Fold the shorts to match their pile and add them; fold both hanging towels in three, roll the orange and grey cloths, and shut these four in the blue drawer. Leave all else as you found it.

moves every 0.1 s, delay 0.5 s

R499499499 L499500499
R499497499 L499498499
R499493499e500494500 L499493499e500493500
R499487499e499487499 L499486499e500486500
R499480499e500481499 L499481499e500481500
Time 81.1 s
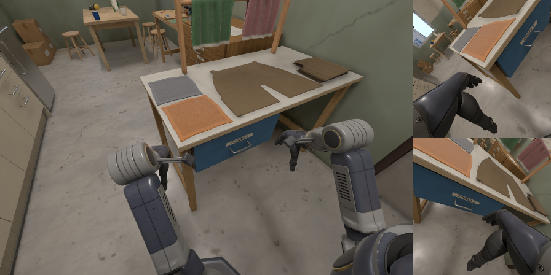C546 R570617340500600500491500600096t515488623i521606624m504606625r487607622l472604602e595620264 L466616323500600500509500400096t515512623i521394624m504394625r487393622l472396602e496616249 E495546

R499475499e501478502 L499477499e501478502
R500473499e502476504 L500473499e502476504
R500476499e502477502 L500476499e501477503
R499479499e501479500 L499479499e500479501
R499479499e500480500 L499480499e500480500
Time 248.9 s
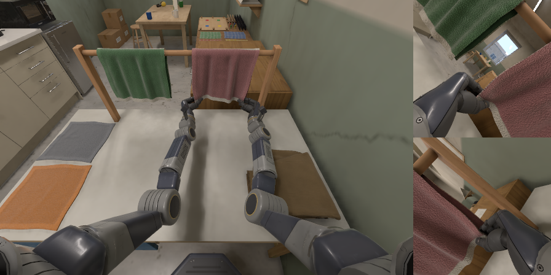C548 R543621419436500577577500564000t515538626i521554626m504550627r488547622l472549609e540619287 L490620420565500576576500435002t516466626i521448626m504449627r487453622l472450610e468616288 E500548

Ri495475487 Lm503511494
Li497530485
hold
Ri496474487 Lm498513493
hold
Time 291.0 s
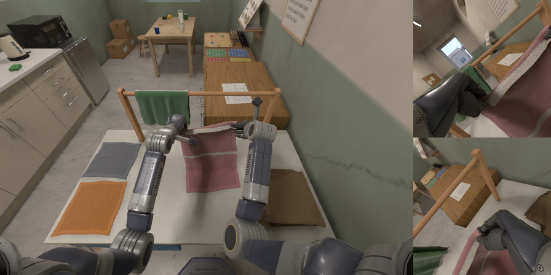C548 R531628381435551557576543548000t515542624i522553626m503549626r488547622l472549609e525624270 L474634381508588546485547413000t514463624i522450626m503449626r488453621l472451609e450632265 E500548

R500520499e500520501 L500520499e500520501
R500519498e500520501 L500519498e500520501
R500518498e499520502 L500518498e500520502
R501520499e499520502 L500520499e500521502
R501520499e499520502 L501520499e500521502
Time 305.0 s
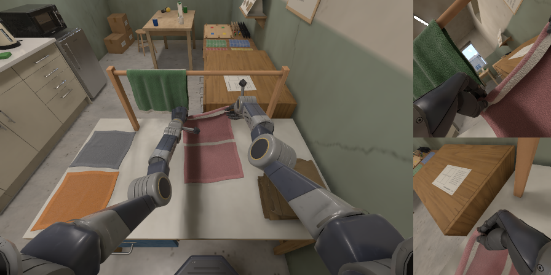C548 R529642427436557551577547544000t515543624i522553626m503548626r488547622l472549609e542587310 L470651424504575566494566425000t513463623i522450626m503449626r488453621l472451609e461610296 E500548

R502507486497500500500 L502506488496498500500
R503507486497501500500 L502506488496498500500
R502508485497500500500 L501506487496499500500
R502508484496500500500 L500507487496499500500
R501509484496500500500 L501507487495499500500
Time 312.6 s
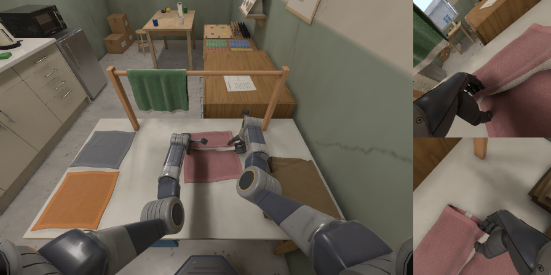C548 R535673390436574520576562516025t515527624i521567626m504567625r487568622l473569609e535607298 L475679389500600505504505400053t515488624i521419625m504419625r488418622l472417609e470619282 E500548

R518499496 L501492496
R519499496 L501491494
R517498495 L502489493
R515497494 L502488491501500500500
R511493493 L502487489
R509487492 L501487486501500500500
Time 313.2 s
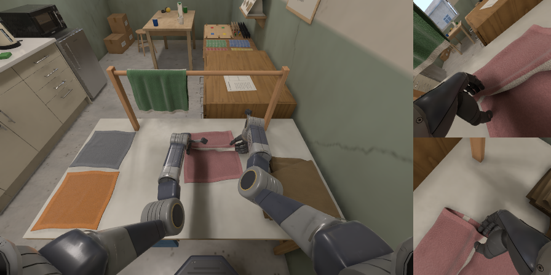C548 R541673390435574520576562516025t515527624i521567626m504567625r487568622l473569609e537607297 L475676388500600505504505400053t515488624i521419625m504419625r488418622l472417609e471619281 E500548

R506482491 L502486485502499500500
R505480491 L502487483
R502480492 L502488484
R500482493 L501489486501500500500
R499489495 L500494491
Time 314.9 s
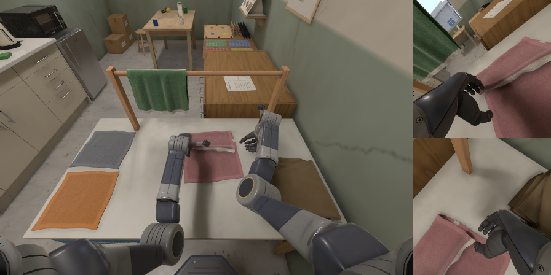C548 R549661384435574520576562516025t515527624i521567626m504567625r487568622l473569609e535611294 L477665376500600509505509401053t515488624i521419625m504419625r488418622l472417609e471626268 E500548

L499502520498499500500
L499505521
L499506521499500500500l500499500
L499508518498500500500
L499509514498500500500l500499500
L498511510
L498513506500500500500
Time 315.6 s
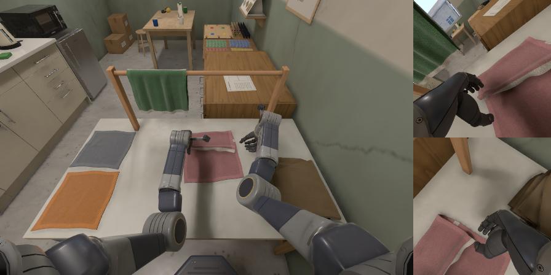C548 R549662384436574520576562516025t515527624i521567626m504567625r487568622l473569609e535611294 L477666385500600507506507400069t515495624i521411625m504411625r488411622l472410608e472621277 E500548

L498515503
L498515502
L499513500
L499508499
hold
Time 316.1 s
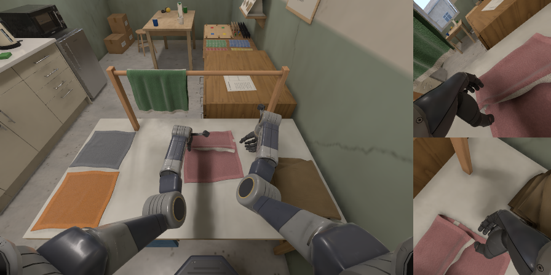C548 R549661384435574520576562516025t515527624i521567626m504567625r487568622l473569609e535611294 L476673392499600504505504400069t515496624i521411625m504411625r488410622l472408608e471616286 E500548

hold
hold
L500499499t500491500i500510500m500508500r500508500l500508501
L499499501t500487500i500513500m500512500r500512500l500512501
L499499502t500488500i500513500m500512500r500512500l500512500
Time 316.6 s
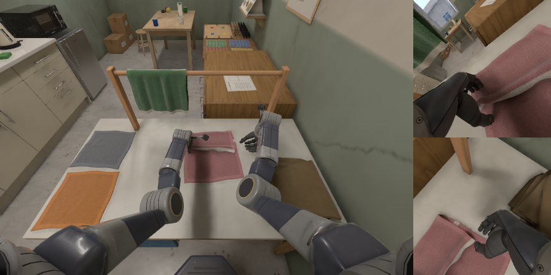C548 R549661384435574520576562516025t515527624i521567626m504567625r487568622l473569609e535611294 L476678393500600504506504400069t515496624i521411625m504411625r488410622l472408608e470615288 E500548

L499499502t500489500i500512500m500512500r500512500l500510500
L499498502t500490500i500505500m500510500r500510500l500509500
L500498501i500504500m500504500r500505500l500505500
L500499501t500498500i500503500m500504500r500504500l500504500
L499499501499500499500t500501500i500501500m499500500r500504500l500504500
L499499501t500493498i500504499m500503499r500506500l500505500
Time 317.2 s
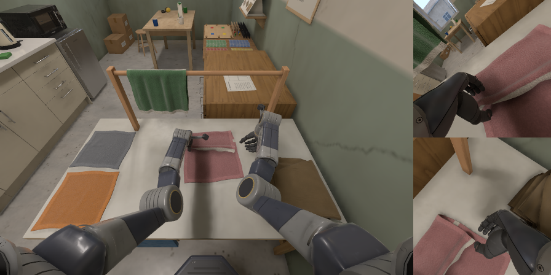C548 R549661384435574520576562516025t515527624i521567626m504567625r487568622l473569609e535611294 L476678394500600504506504400039t515481624i521427625m504426625r488426622l472424609e469614289 E500548

L500499501t500498500i500501500m500501500r499500500l500500499
L500499501t500493499i500503500m500502500r500502500l500503500
L499499501t501487497i499507499m500503500r500502500
L499499502t500498500i500501500m500500501r500502500l500502500
Lt500505501i500498500r500497500l500496500
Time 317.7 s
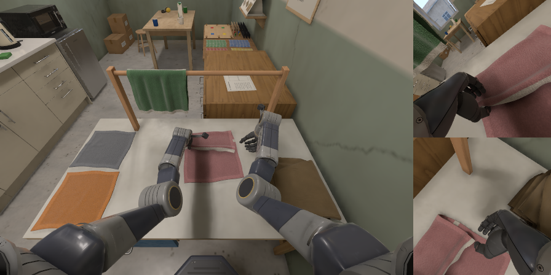C548 R549661384435574520576562516025t515527624i521567626m504567625r487568622l473569609e535611294 L476678396500600503506503400027t515474624i521432625m504431625r488434622l472432609e469612291 E500548

L500498501l500496500
L499499501m500499500
hold
L499499499
hold
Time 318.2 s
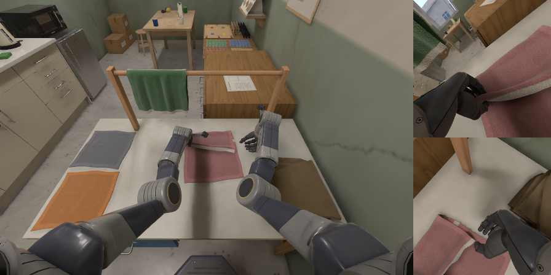C548 R549661384435574520576562516025t515527624i521567626m504567625r487568622l473569609e535611294 L476678397500600503506503400020t515469623i521434625m504433625r487435622l472433609e468610293 E500548

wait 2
L500500498
L500501498
L499501498
L499501498
L500501498
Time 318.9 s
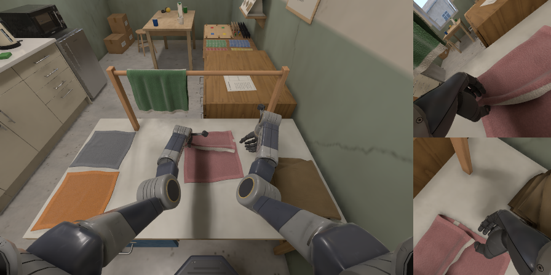C548 R549661384435574520576562516025t515527624i521567626m504567625r487568622l473569609e535611294 L476678398500600503506503400027t515474624i521432625m504432626r488431622l472430609e468609294 E500548

L500501499
L500502499i500500501
hold
Li500499501
hold
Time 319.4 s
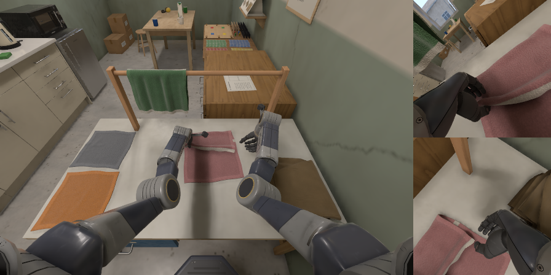C548 R549661384435574520576562516025t515527624i521567626m504567625r487568622l473569609e535611294 L476679398500600503506503400027t515474624i521432625m504432625r488431622l472430609e467609294 E500548

Li500498500
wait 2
Li500497500m500498500
hold
Lt500504500i500494500m500495500r500496500l500496500
L499501496t500512500i500484500m500485500r500488500l500488500
L500501495t500520500i500473499m500474500r500482500l500480499
L500500495t500522500i500469498m500469499r500484501l500481498
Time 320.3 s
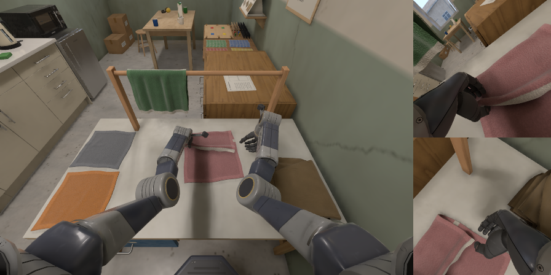C548 R549661384435574520576562516025t515527624i521567626m504567625r487568622l473569609e535611294 L476680398500600503506503400027t515474624i521432625m504432625r488431622l472430609e467609295 E500548

L500501495t500520499i500474497m500474498r500486500
L499501495t500515499i500484497m500483498
L500501495t500510499i500494499
L500501494t500502500i500504502m500496500
L500500494t500485501i500515504m500507502
L500501494t501469500i500523504m500514503r500501500
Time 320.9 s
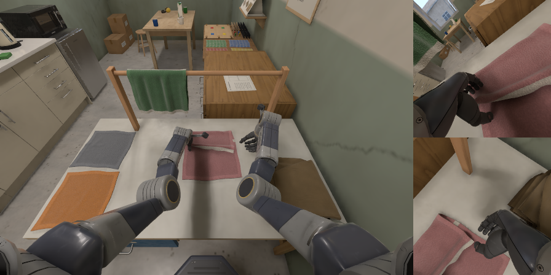C548 R549661384435574520576562516025t515527624i521567626m504567625r487568622l473569609e535611294 L476680397500600503506503400086t515498624i521397623m504399624r487410622l472406608e467610294 E500548

L500501495t503455494i500528502m500518502
L500502495t503462492i500523500m500515500r500503500l500502501
L500503494t502477493i500520497m500516499r500510500l500510502
L499503494t500494498i500516497m500515499r500517500l500517502
L499502493t499506503i500509498r500518500l500517501
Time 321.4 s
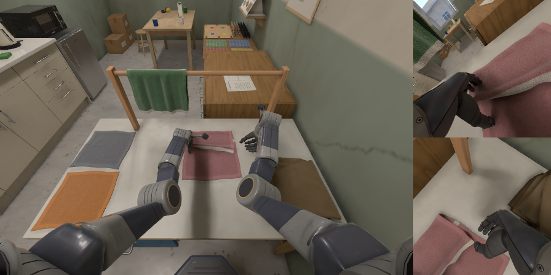C548 R549661384435574520576562516025t515527624i521567626m504567625r487568622l473569609e535611294 L476680395500600503506503400074t515492625i521405626m504400625r487407622l472406608e468612291 E500548

L500502493t498509504i500505500r500513500l500512499
L500503494t498508503i500502500r500508500
L500503494t499506502m500501501l500504500
L500503493t499505501
Lt500504501i500500501
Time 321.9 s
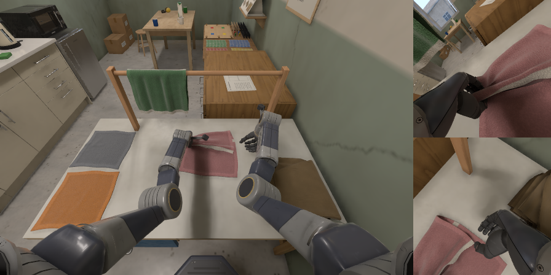C548 R549662384435574520576562516025t515527624i521567626m504567625r487568622l473569609e535611294 L476680394500600504506504400018t517459620i521429625m504423624r488423622l472422610e469614289 E500548

Lt500504501r500502500l500501500
hold
hold
Ll500501500
hold
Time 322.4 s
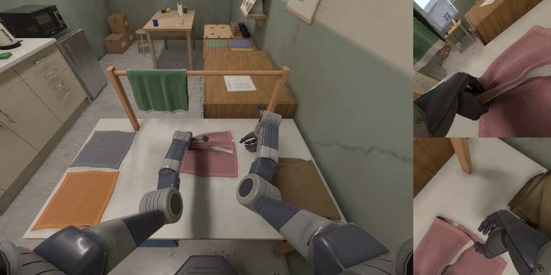C548 R549661384435574520576562516025t515527624i521567626m504567625r487568622l473569609e535611294 L476680393500600504506504400027t515469623i521430625m504425625r488431622l472429609e469615288 E500548

R500498498500500498500t500492500i500507500m500508500r500507500l500508500 L500501497t500502500i500499499l500499500
R499495496500501495500t500487500i500512500m500512500r500512500l500511500 L500495497t500507501i500496500m500499501r500496500l500495500
R499492494501502492500m500511500 L500489497t500512501i500493500m500496500r500491500l500490500
R499490492501502491500l500506500e489503493 L499483498t500513501i500492500m500496500r500489499l500490500
R498490491500502490500 L499481498l500492500
R498491491500502489500 L500482498
R498493492500501490500 L500485499
R497496492501498491500 L500488499
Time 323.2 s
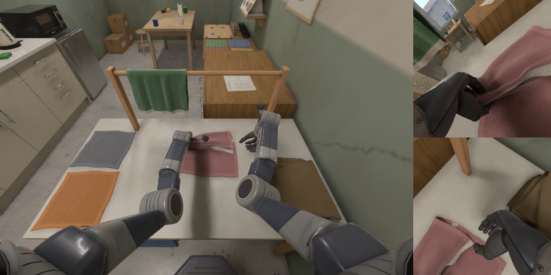C548 R549660383441578521581557515045t515517624i521577626m504577626r487578622l473579609e533612292 L476678392500600503506503400036t515477624i521426626m504424626r487428622l472426609e470616287 E500548

R497498492501494492500 L500490499501501500500
R496499491502490494500 L500492497
R496499491502488495500 L499492496
R496499491502486495500 L499493495500501500500
R496499491502486495500 L499493495500502500500
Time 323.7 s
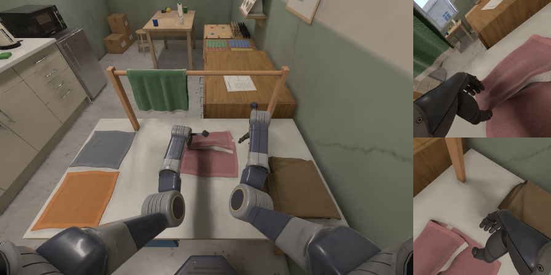C548 R549656379455587522589543514050t515514624i521579626m504579626r487579622l473582609e529615287 L476670392500600503506503400049t515485625i521421625m504421625r487420621l472418610e471616286 E500548

R496499491502486495500 L499493494
R496499491502486494500 L498493492501501500500
R495499490503485494500 L498493491501501500500
R495499489503485495500 L498493490501502500500
R496499489502485495500 L498493489
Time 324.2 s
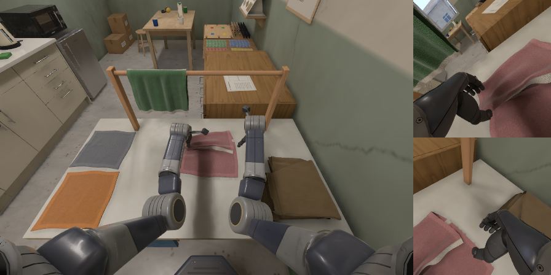C548 R547656375462591517589531534050t515514624i521579626m504579626r487579622l473582609e529621280 L476666391500600504504504400049t515485625i521421625m504421625r487420621l472418610e471617284 E500548

R496500490502485494500 L498495487500501500500
R495500490502485494500 L498494487500502500500
R494499489502485494500 L497495486
R495499489503485494500 L497495485500501500500
R495499489503486495500 L497496483501501500500
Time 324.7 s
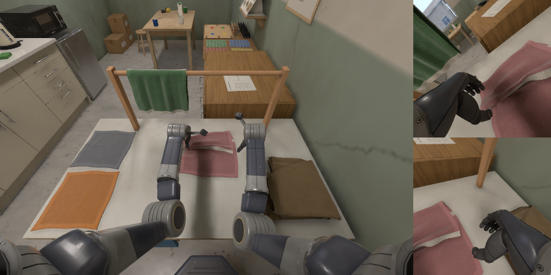C548 R545656370467594511579520558050t515514624i521579626m504579626r487579622l473582609e532626272 L475663387501600505501505400049t515485625i521421625m504421625r487420621l472418610e471621280 E500548

R495499489502486495500 L497495483501501500500
R495499489502485494500 L497496482500501500500
R495500490502485494500 L497496482500502500500
R495500490502486495500 L496497481
R496499489502487495500 L496497481500501500500
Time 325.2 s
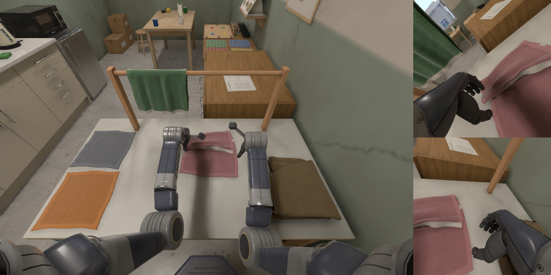C548 R542656364476597507560509579050t515514624i521579626m504579626r487579622l473582609e536630264 L474660380501600506499506400049t515485625i521421625m504421625r487420621l472418610e470625273 E500548

R496499489502487495500 L497498480500501500500
R495499490502487495500 L497498480500502500500
R495499490502487495500 L496498480
R496500490502488496500 L497498481501501500500
R496500491502488496500 L497499481
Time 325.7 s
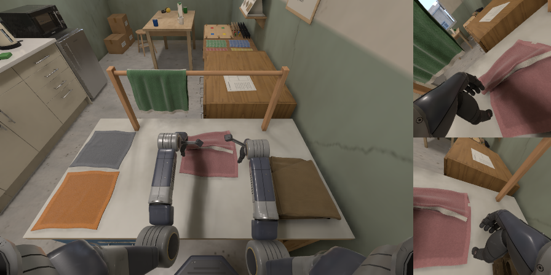C548 R540656359484599505538501593050t515514624i521579626m504579626r487579622l473582609e540633257 L472658370501600506496507400049t515485625i521421625m504421625r487420621l472418610e467629265 E500548

R496499491502489496500 L497499481500501500500
R496499491502490496500 L497499482
R497500492501490496500 L496499483500501500500
R497500493501491497500 L497499483
R497499493501492497500 L497499484500501500500
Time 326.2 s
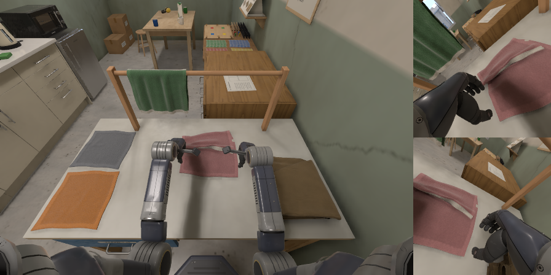C548 R538656354492599506514495599050t515514624i521579626m504579626r487579622l473582609e544635251 L470658360501600508494508400049t515485625i521421625m504421625r487420621l472418610e462633256 E500548

R497499494501494497500 L498499488
R498499496501497499500 L499500494
L500500498
hold
hold
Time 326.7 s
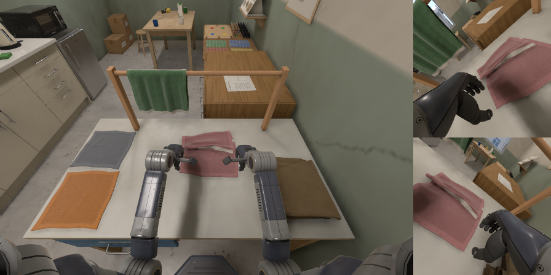C548 R536656350498600508495492600050t515514624i521579626m504579626r487579622l473582609e546635248 L469657351501600508492508401049t515485625i521421625m504421625r487420621l472418610e456635248 E500548

hold
R494500506500497500500t500504500i500496500m500496500r500497500l500496500 L500501499500501500500t500498500i500503500m500502500r500502500l500502500
R487500514500494500500t500513500i500488500m500488500r500488500l500488500 L500503500t500494499i500502500m500501500l500503500
R482499519500493500500i500487500m500487500r500488500l500488500 L500505501499502501500t500498500i500502500m500502500l500502500
R480499520500493500500t500511500i500487500m500487500r500488500l500488500 L501506502l500501500
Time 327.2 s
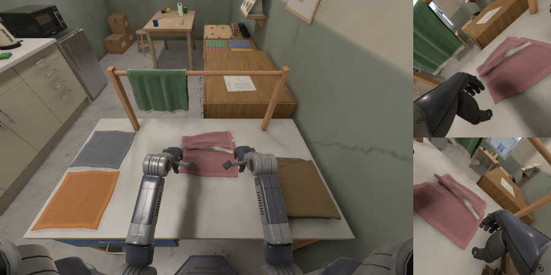C548 R536656349499600509490491599050t515514624i521579626m504579626r487579622l473582609e547635247 L468657349501600508492508401049t515485625i521421625m504421625r487420621l472418610e455635247 E500548

R478499522500492500500t500510500m500494499r500495500l500495500 L502506502499502500500
R476499523500491500500t500505500i500494499m500494499r500495500l500495500 L502506502499502500500
R475499524501490500500m500497500r500496500l500496500 L501507502499503500500
R474499525501489500500t500499500m500499500r500496500 L501507503499503500500
R473499526500489500500t500506498i500495499m500499499e485486529 L502508504499503500500
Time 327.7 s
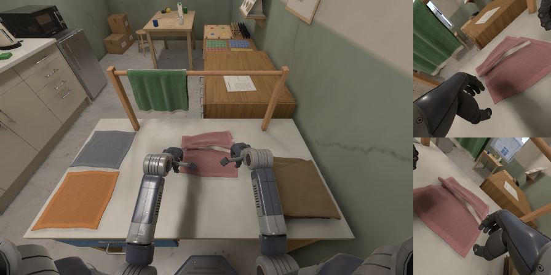C548 R530656356498600509482491598028t515525624i521568626m504568626r487569622l472570609e543634255 L468659349500600507490507401044t515482624i521423625m504423625r487422621l472420609e456635247 E500548

R472499527500489500500t500502500i500500501m500499500 L502508504499502500500
R471499527500489501500t500506499i500499500m500498500 L502509504499502500500
R472499527501489500500t501512496i500496498m500496499 L503509504499503500500
R471499526501488500500t500499501i500501500m500500501 L503509504499503500500e507498506
R471500526500489500500m500501501 L503509504499502500500
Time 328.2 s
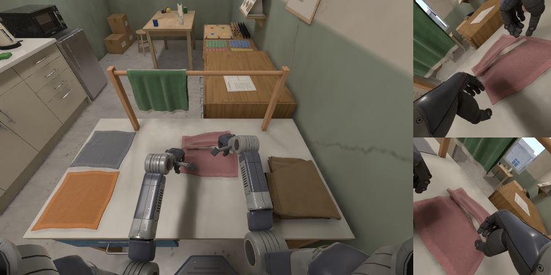C548 R516657370497600508464492593015t515531624i521560625m504561625r487561622l472563609e536628270 L469663351500600505485505401045t515483625i521423625m504423625r487422621l472420609e457635249 E500548

R471501526499490500500m500502501 L503509504
R472504525499491499500 L502509505500501501500
R477505521499493499500 L503508504
R482506515500495499500 L503506503
R488505510500497499500 L502505502
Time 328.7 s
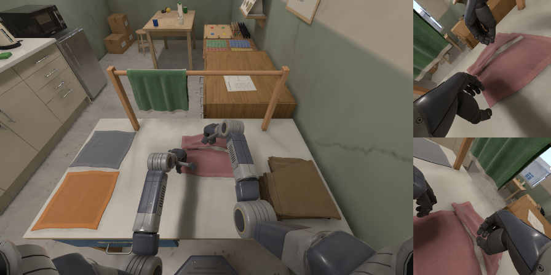C548 R499657386496600506443492582007t515537624i521559625m504559625r487561622l472563609e531616287 L471669354501600502480502402045t515483625i521423625m504423625r487422621l472420609e459634252 E500548

R494502503 L501503501
R499499499 L501501500
hold
hold
hold
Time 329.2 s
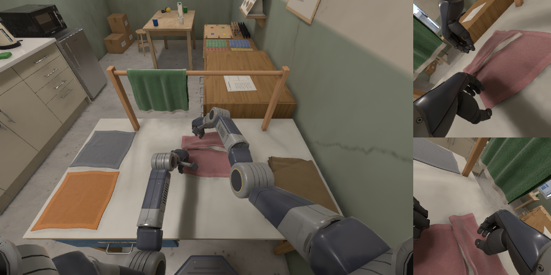C548 R488660396497600504434495575011t515534625i521560625m504560625r487561622l472563609e530594304 L472673356500600502479501402045t515483625i521423625m504423625r487422621l472420609e460634253 E500548

hold
R500499497
R500500497
hold
hold
hold
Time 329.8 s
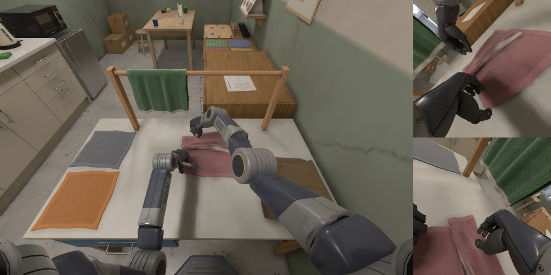C548 R487660397497600504434496575011t515534625i521560625m504560625r487561622l472563609e530592305 L472674357500600502479502402045t515483625i521423625m504423625r487422621l472420609e460634254 E500548

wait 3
R501500497
hold
R501500497
hold
R500500497
hold
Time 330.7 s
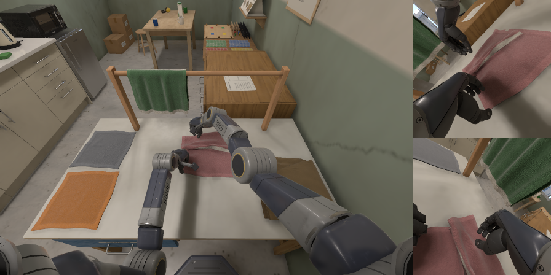C548 R487661397497600504434496575011t515534625i521560625m504560625r487561622l472563609e530591306 L472674357500600502479502402045t515483625i521423625m504423625r487422621l472420609e460634254 E500548

R501499497
hold
hold
hold
L500499498 B501500500
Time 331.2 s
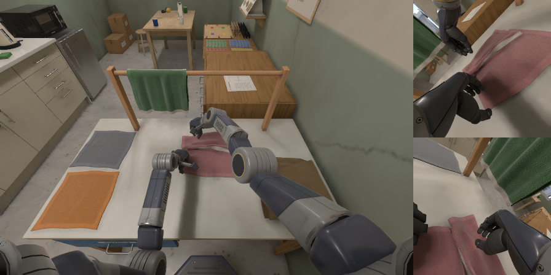C548 R487661397497600504434496575011t515534625i521560625m504560625r487561622l472563609e530591306 L472674357500600502479502402045t515483625i521423625m504423625r487422621l472420609e460634254 E500548

L501499496 B503500500
L501499494 B505501500
L502500491 B508501500
L502500489 B511502500
L502500487 B513502501
L502500486 B514502501
L503500485 B514502501
L503499485 B514502500
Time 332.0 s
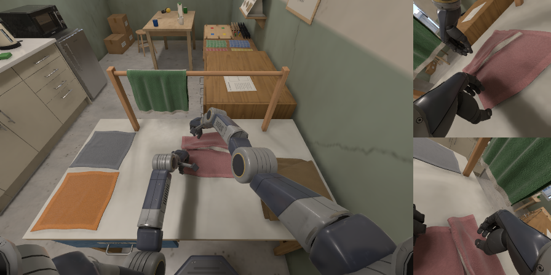C548 R487661397497600504434496575011t515534625i521560625m504560625r487561622l472563609e530591307 L472673355500600502479502402045t515483625i521423625m504423625r487422621l472420609e459634253 E500548

L502499485 B513502500
L502499486 B513502500
L502499488 B511501501
L502500490 B509501501
L502500493 B506501500
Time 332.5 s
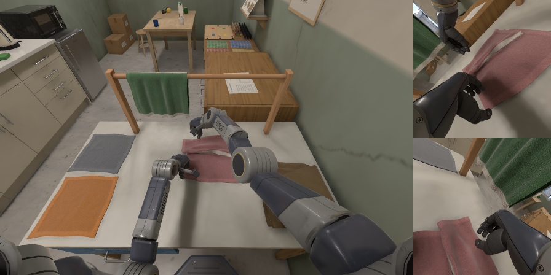C548 R487661397497600503434496575011t515534625i521560625m504560625r487561622l472563609e530591306 L474674347500600502479502402045t515483625i521423625m504423625r487422621l472420609e455635245 E500548

L501499495 B503501500
hold
hold
hold
hold
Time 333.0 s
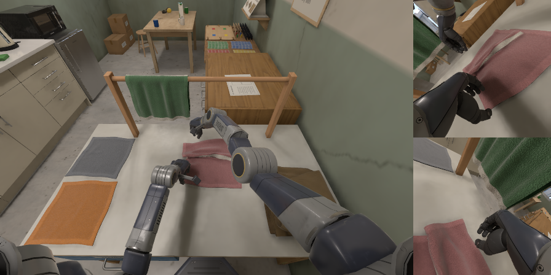C548 R487661397497600503434496575011t515534625i521560625m504560625r487561622l472563609e530591305 L475674341500600502479502402045t515483625i521423625m504423625r487422621l472420609e451636240 E500548

hold
hold
hold
hold
hold
